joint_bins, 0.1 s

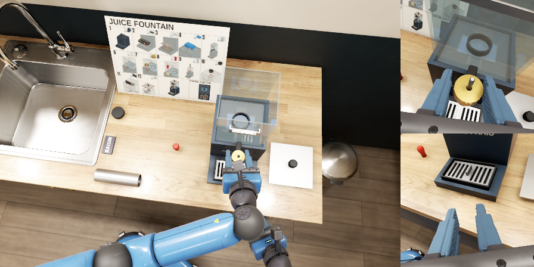R joints 26 6 99 52 -87 111, 549 -249 108, 53 62 -58, 76 -65 0, 26. L joints -45 46 57 -52 -84 -110, 668 -127 228, 72 39 -58, 47 -88 0, 43. Torso joints 792. Base. Camera 463 -135 992, 27 17 -95, 47 -88 -2

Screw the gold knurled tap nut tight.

128 128 128 128 128 128 71 128 128 130 129 128 127 7 128 128 128 128
